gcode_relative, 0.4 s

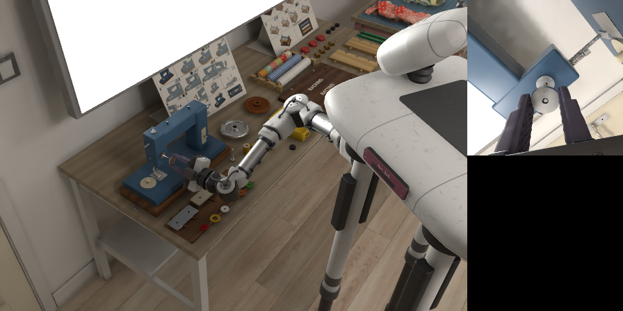R 658 453 174, 87 50 -1, -26 43 -87, 27. Base. Camera -520 745 1266, 69 -29 -66, -39 -92 0

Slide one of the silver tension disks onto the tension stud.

G91 G1 X4.7 Y2.7 Z-0.2 A0.0 B0.0 C0.0 S22.3
